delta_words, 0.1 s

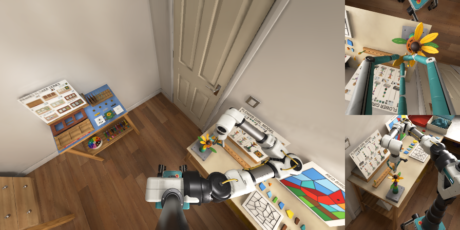R 319 836 251, 16 99 -1, -36 7 93, 16, tips 0 -17 199, 8 4 197, -14 8 199. Base. Camera 1154, 0 87 49, 100 1 0

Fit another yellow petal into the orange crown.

R left 1 down 8 ccw 4 close 15t500507499i500500500m506491497 B500500500
